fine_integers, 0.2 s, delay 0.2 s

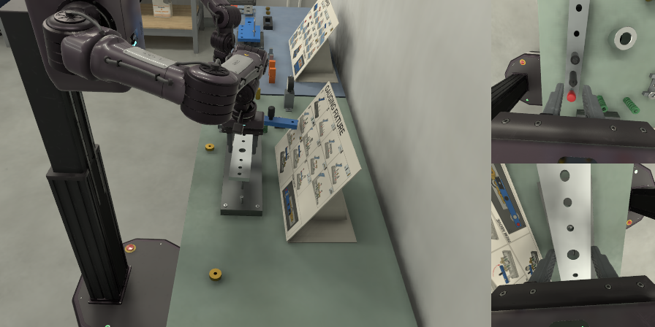R 408 -46 1019, 0 9 -100, -100 5 1, 56. L 332 335 965, 0 0 -100, 100 -1 0, 30. Base. Camera 416 -999 1754, 0 77 -64, 100 2 3
40795,-4622,101914,-21283,22304,996,5579,33174,33474,96546,-22277,-22150,3,2958,0,0,0

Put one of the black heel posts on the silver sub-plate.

40866,-3260,100675,-21726,21792,1030,4574,33139,33358,96575,-22277,-22136,-21,2958,13,8,5
